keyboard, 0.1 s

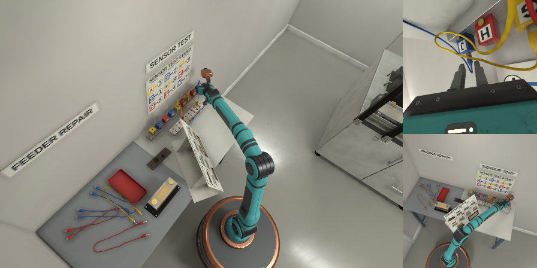R 177 1226 1143, -29 49 82, -94 -1 -33, 21. Camera 1339, 13 85 51, 99 -15 0

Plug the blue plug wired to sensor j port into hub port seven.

> d4 r6 s5 k4 e2 j2
